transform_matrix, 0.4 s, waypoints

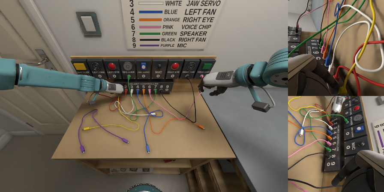R 490 -272 196, 34 -24 -91, 57 82 0, 11, tips 16 28 124, 15 66 125, 6 43 74. L 639 154 58, 64 3 -77, -6 100 0, 0, tips 15 -36 124, 16 -58 125, 6 -36 72. Base. Head 0 46. Camera 177 0 494, 70 0 -72, 0 -100 0
right matrix: -0.743 0.574 0.345 0.490 0.519 0.819 -0.245 -0.272 -0.423 -0.003 -0.906 0.196; gripper: 0.011; thumb: 0.016 0.028 0.124; index: 0.015 0.066 0.125; middle: 0.006 0.043 0.074
left matrix: -0.768 -0.055 0.638 0.639 -0.045 0.998 0.032 0.154 -0.639 -0.004 -0.769 0.058; gripper: 0.000; thumb: 0.015 -0.036 0.124; index: 0.016 -0.058 0.125; middle: 0.006 -0.036 0.072
base: 0.000 0.000 0.000
head: 0.000 0.801

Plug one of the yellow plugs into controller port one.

right matrix: -0.743 0.574 0.344 0.490 0.519 0.819 -0.245 -0.271 -0.422 -0.003 -0.906 0.196; index: 0.015 0.065 0.125; middle: 0.006 0.043 0.073
left matrix: -0.765 0.018 0.644 0.652 0.014 1.000 -0.011 0.159 -0.644 0.001 -0.765 0.058; thumb: 0.018 -0.053 0.118; index: 0.019 -0.041 0.119
head: 0.002 0.801
